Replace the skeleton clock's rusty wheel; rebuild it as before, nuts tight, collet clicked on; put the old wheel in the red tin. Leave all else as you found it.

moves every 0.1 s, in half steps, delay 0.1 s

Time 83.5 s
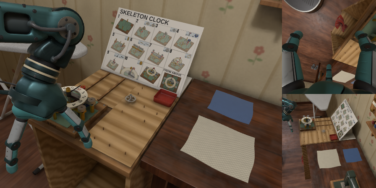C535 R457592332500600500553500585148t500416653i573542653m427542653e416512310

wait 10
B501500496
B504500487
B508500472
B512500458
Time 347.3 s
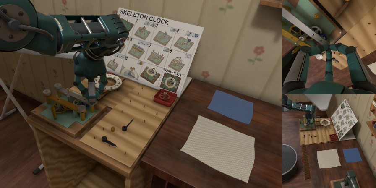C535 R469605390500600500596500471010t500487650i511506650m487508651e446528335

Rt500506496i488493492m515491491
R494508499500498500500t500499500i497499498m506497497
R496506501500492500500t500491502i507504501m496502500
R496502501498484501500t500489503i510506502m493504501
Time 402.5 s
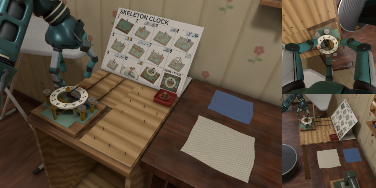C535 R458578379500600501403500475070t500457651i537522651m463522651e429561324

R508504490497494500500
R502506496500498500500
hold
hold
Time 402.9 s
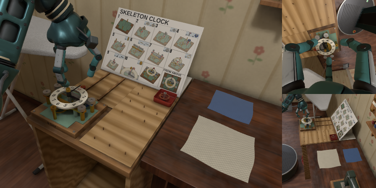C535 R460576376500600500405500469070t500457651i537522651m463522651e429561322

hold
hold
hold
hold
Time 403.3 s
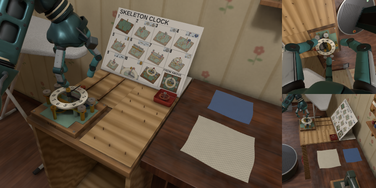C535 R460576376500600500405500469070t500457651i537522651m463522651e429561322

hold
hold
hold
hold
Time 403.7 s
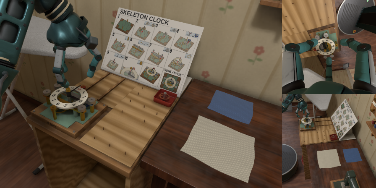C535 R460576376500600500405500469070t500457651i537522651m463522651e429561322

done
